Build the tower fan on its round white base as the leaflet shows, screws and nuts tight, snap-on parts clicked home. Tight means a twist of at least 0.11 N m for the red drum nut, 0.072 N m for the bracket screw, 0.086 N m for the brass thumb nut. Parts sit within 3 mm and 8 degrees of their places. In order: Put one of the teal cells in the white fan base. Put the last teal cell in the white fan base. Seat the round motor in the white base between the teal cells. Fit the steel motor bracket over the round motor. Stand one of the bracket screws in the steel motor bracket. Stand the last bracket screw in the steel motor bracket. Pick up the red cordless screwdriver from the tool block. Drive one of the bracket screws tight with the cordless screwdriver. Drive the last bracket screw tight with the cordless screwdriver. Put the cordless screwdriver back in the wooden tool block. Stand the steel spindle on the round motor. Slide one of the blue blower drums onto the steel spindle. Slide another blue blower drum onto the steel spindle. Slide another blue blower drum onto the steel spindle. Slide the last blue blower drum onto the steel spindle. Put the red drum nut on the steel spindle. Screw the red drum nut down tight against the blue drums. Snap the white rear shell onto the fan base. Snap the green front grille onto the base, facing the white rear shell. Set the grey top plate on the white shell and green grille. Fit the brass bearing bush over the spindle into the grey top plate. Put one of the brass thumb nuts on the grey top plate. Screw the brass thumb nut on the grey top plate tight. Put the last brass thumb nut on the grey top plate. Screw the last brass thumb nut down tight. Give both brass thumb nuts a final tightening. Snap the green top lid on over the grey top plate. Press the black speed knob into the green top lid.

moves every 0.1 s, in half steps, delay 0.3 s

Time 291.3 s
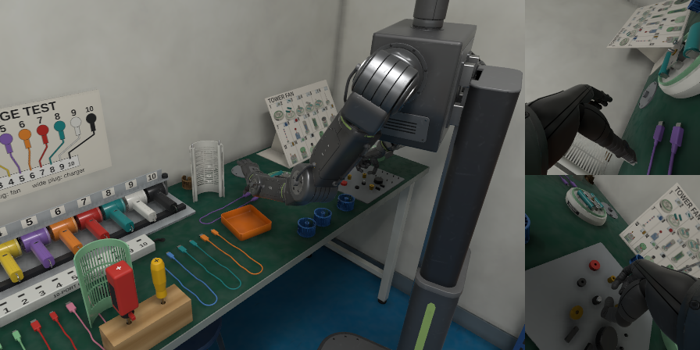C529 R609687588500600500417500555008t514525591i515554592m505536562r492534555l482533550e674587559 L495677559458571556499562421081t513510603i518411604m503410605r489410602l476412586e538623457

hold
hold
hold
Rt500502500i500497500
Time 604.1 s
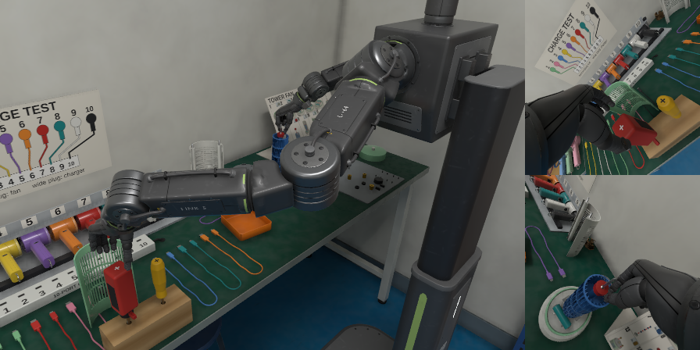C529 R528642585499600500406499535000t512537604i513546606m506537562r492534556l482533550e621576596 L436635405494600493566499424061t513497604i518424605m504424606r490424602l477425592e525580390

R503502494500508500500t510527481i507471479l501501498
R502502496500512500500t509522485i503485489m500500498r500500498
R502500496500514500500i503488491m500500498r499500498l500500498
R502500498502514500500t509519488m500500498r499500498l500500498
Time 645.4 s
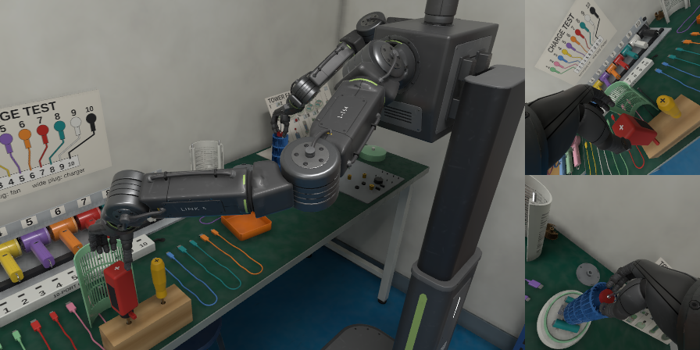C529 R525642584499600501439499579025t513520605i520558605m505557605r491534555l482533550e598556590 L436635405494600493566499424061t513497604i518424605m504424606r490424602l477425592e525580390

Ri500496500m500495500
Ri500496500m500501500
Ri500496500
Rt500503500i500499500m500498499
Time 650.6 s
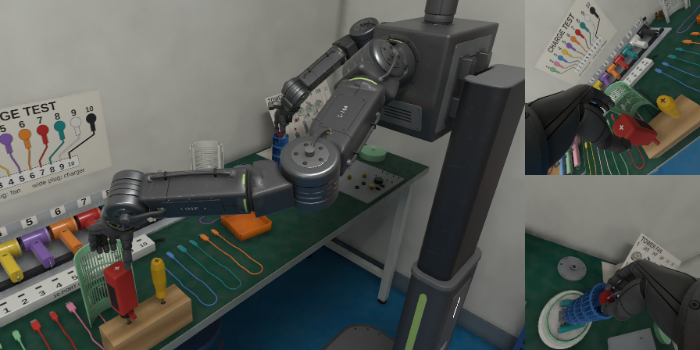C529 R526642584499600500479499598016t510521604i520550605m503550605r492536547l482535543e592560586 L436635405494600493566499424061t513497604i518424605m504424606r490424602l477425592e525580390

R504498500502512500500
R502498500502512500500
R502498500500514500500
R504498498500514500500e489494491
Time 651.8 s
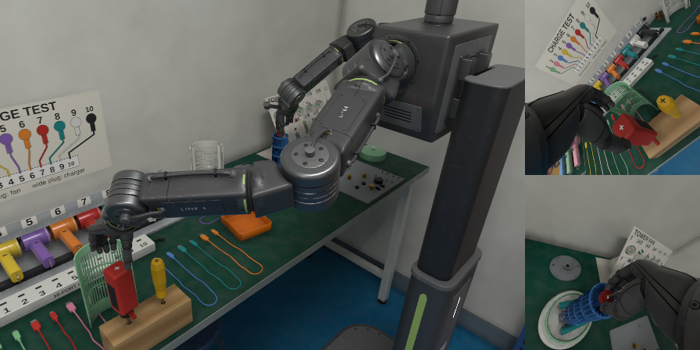C529 R526642584499600501493499600017t512521604i520550605m505550605r492536547l482535543e590560583 L436635405494600493566499424061t513497604i518424605m504424606r490424602l477425592e525580390

hold
hold
hold
hold
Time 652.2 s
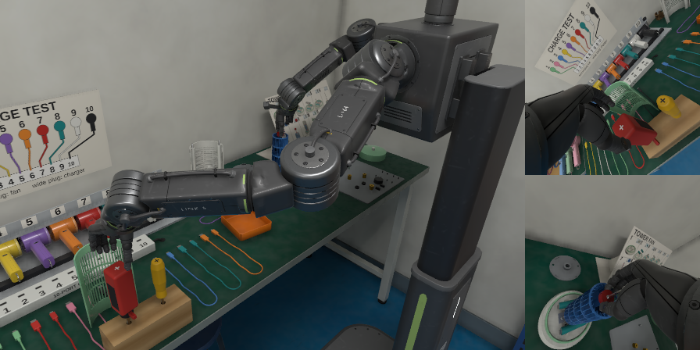C529 R526642584499600501493499600017t513521604i520550605m505550605r492536547l482535543e590561583 L436635405494600493566499424061t513497604i518424605m504424606r490424602l477425592e525580390

Rt505521493i497489495m500490495
Rt502508498i499496498m500496498
Rt500499500i501500500m500501500
Ri501501500
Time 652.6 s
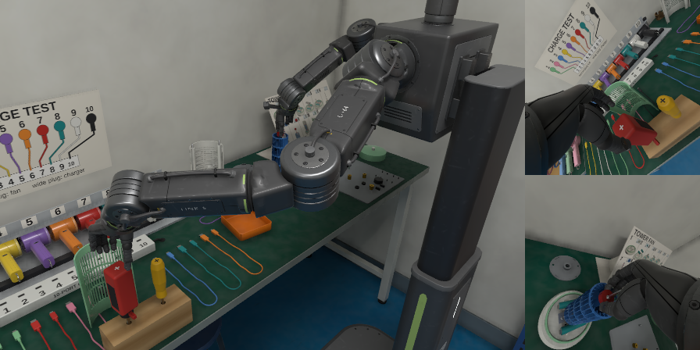C529 R526642584499600501493499600017t513521604i520550605m505550605r492536547l482535543e590561583 L436635405494600493566499424061t513497604i518424605m504424606r490424602l477425592e525580390

Rt501499500i500502500m500502500
Rt501498500i499502500m500502500
Rt501496500i500506500m500506500r500500501l500500501
R504500500t500496500i500508500m500509500r500498503l500500502
Rt500499500r500498505l501498503
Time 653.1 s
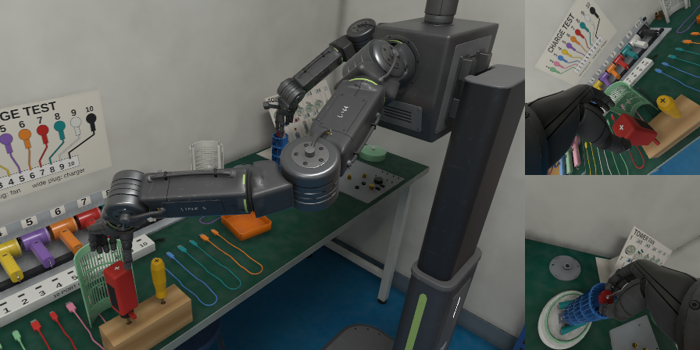C529 R526642584499600501493499600021t513518604i521552605m505552605r492536547l482535543e590561583 L436635405494600493566499424061t513497604i518424605m504424606r490424602l477425592e525580390

Rt499502500m500504500r500499504l500498504
Rl500499502
Rr500500502l500500502
Rt500502500
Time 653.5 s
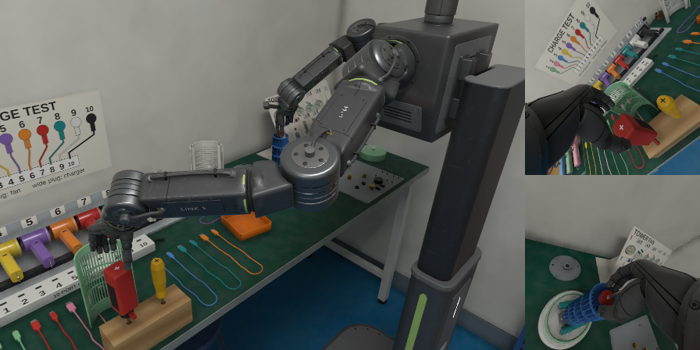C529 R526642584499600501493499600032t513515604i520560605m505560605r492534550l482534545e590561583 L436635405494600493566499424061t513497604i518424605m504424606r490424602l477425592e525580390

Rt500501500r500500502
Rl500500501
Rr500500502l500500501
Rl500500501
Rl500500501
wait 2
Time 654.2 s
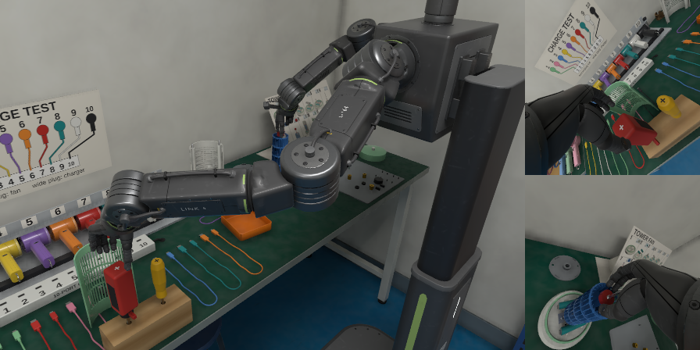C529 R526642584499600501493499600031t513518604i520561605m505561605r492534555l482533549e590561583 L436635405494600493566499424061t513497604i518424605m504424606r490424602l477425592e525580390

Rl501500501
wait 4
R504496500t500499500i500501500m500501500
R504494500500498500500
R502494500500484500500e504488504
R502496498500470500500
R502498498500458502500
R502498498500452502500
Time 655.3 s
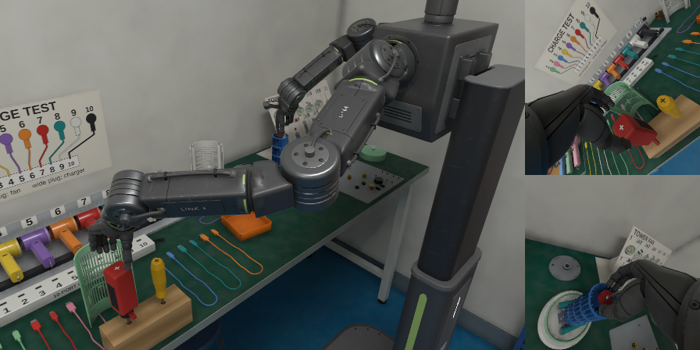C529 R526642584499600501492499600032t512517604i520562605m505562605r492534556l483533550e590560584 L436635405494600493566499424061t513497604i518424605m504424606r490424602l477425592e525580390

R502498500500450500500e520482516
R502498498500450500500
R502498500500452500500
R502498498498452500500e534498522
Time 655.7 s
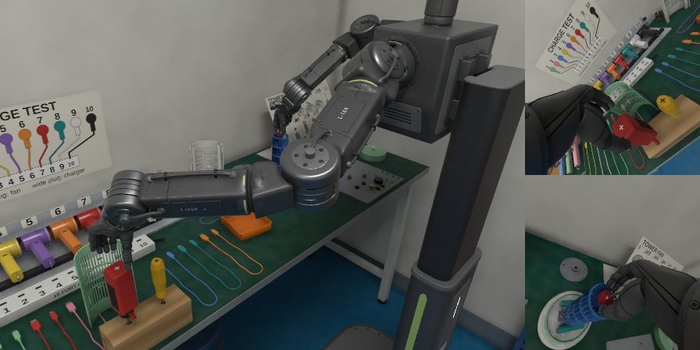C529 R525642584499600501470499595032t512517604i520562605m505562605r492534556l483533550e592558586 L436635405494600493565499424061t513497604i518424605m504424606r490424602l477425592e525580390

R504498500498452500500
R504498500500450500500
R504498500500450502500
R502500498500452502500
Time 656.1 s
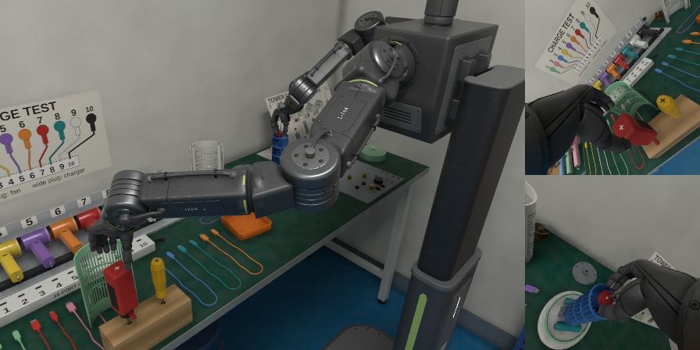C529 R525642584499600500445499584032t512517604i520562605m505562605r492534556l483533550e596556589 L436635405494600493566499424061t513497604i518424605m504424606r490424602l477425592e525580390

R502502498500466502500
R502504500
hold
hold
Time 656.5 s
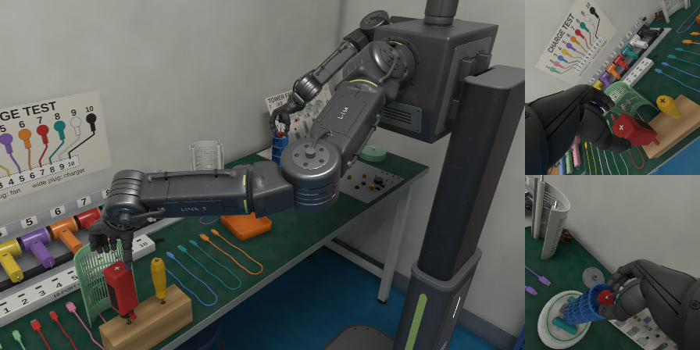C529 R525642584499600500424499565032t512517604i520562605m505562605r492534556l483533550e602555592 L436635405494600493566499424061t513497604i518424605m504424606r490424602l477425592e525580390

hold
hold
hold
hold
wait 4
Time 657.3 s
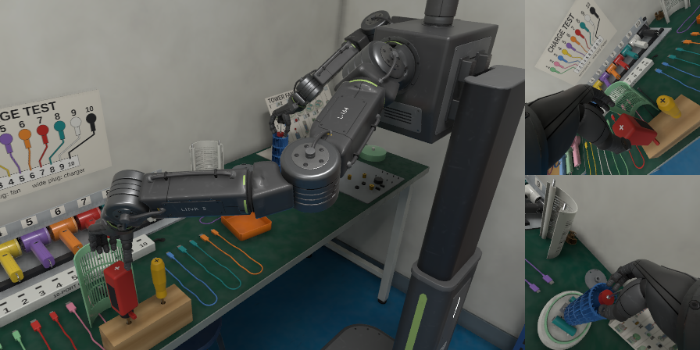C529 R525642584498600500421499562032t512517604i520562605m505562605r492534556l483533550e603556593 L436635405494600493566499424061t513497604i518424605m504424606r490424602l477425592e525580390

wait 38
Rt500501500m500499500
Rt500505500i500496500m500495500
hold
Rt500505500i500496500m500495500
Rt500499500i500496500m500495500
Ri500496500m500495500
Ri500496500m500495500
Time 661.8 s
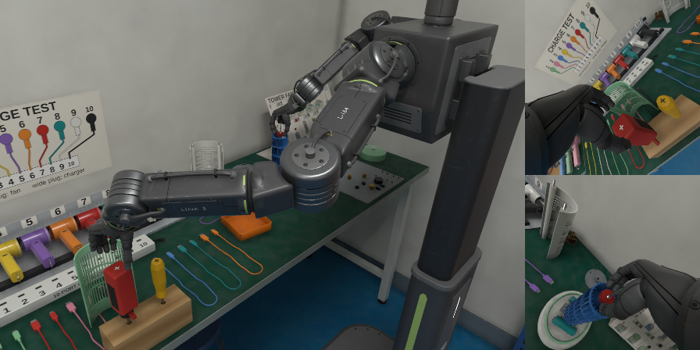C529 R525642584498600500421499562027t512519605i520559605m505558605r492534556l483533550e603556593 L436635405494600493566499424061t513497604i518424605m504424606r490424602l477425592e525580390

Ri500496500m500495500
Ri500496500m500494500
Ri500496501m500500499
Ri500495500m500501499
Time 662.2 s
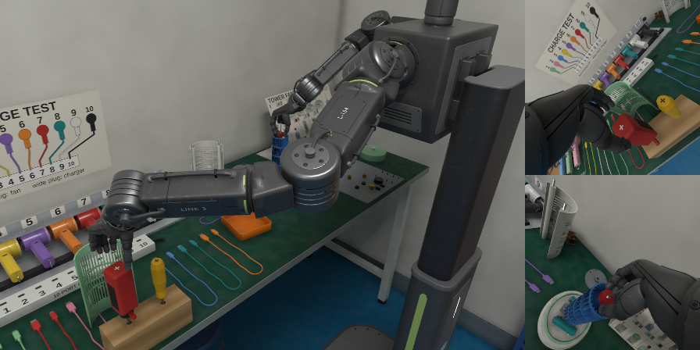C529 R525642584498600500421499562022t512518605i520554605m505552606r492534556l483533550e603556593 L436635405494600493566499424061t513497604i518424606m504424606r490424602l477425592e525580390

Rt500503500i499498500m500499499
Rt501514498i498495498m500492498r500500499l500500499
Rt502521494i498491496m499489496r500500497l500500498
Rt502519495
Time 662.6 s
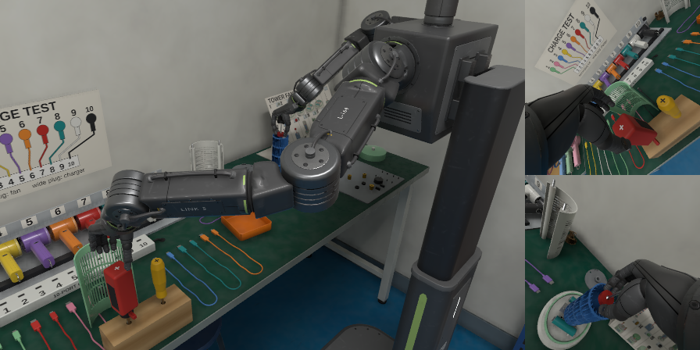C529 R525642584498600500421499562021t512517605i521550606m505551605r492534556l483533550e603556593 L436635405494600493566499424061t513497604i518424606m504424606r490424602l477425592e525580390

Rt502520494i498490496m499490495l500500498
Rr500500498l501500498
Rr500500498
Rr500500498l500500498
hold
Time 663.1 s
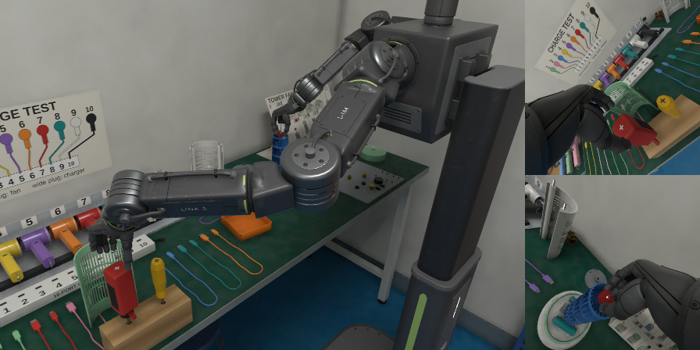C529 R525642584498600500421499562017t512520604i520550605m505549605r492534553l482533548e603556593 L436635405494600493566499424061t513497604i518424605m504424606r490424602l477425592e525580390

Rr499500498l500500498
hold
Rr500500498l500501498
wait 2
R504498498500506498500r500501499l500501499
R504496498500512498500
R504496498500518498500
